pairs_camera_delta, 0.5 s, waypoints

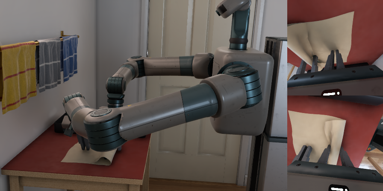R -125 215 1350, -5 99 9, 99 6 -10, 38. L -241 213 1344, 3 71 71, -99 -6 10, 8. Base. Camera 539, 3 -97 -23

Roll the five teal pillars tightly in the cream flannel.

R: position x=+6 y=+1 z=+0 rotation rx=+0.0 ry=+0.0 rz=-0.1 grip=-1 | L: position x=+0 y=+2 z=+0 rotation rx=-0.2 ry=+0.0 rz=-0.1 grip=+1 | base forward=+0 left=+0 turn_left=+0.0
